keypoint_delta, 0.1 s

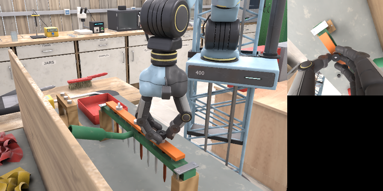R 43 319 577, -1 100 0, -100 -1 6, 21, tips 0 -21 175, 30 9 175, 0 23 179, -30 9 174. Camera 495, 0 36 93, 100 1 0

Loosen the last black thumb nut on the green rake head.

R497499499485500512518501488t500516493i500500500m500483495r500500500
